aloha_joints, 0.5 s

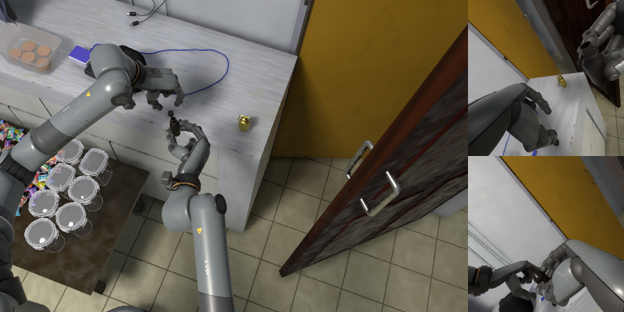R joints 73 5 -62 68 -147 17 -63, 514 387 1026, -17 96 -20, 99 17 0, 15, tips 16 29 123, 25 61 125, 6 61 124, -14 42 57. L joints 6 54 22 107 57 -85 5, 529 506 964, 1 -3 -100, -100 -1 -1, 16, tips 17 -24 123, 26 -69 124, 6 -44 75, -13 -40 66. Torso joints 598. Camera 393 -96 1904, 22 37 -90, 90 -43 4
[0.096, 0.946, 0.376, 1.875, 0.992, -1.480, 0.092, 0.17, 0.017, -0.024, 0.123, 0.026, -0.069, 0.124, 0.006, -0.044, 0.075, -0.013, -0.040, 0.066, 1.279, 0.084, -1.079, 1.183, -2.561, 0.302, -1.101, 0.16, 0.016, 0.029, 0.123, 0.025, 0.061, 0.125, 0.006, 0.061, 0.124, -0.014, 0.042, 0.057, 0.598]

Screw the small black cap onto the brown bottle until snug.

[0.059, 0.868, 0.277, 1.690, 0.814, -1.264, 0.084, 0.17, 0.017, -0.024, 0.123, 0.025, -0.070, 0.124, 0.006, -0.044, 0.074, -0.013, -0.040, 0.067, 1.279, 0.085, -1.080, 1.184, -2.561, 0.302, -1.101, 0.00, 0.025, 0.071, 0.101, 0.023, 0.037, 0.114, 0.006, 0.040, 0.113, -0.013, 0.042, 0.057, 0.598]
